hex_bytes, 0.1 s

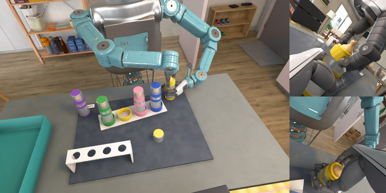R 102 607 689, 0 100 0, 35 0 94, 49, tips 15 12 124, 21 76 125, 4 75 125. L 62 665 691, -97 15 19, 20 0 98, 3, tips 16 -30 120, 19 -55 122, 5 -41 116. Base. Camera 734, -3 72 69, 100 5 0

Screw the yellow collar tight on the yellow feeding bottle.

800800800800800800B0680E8BA7C08007877DA8007C67E8800800800800800800FFF800800800800800800800800800800800800
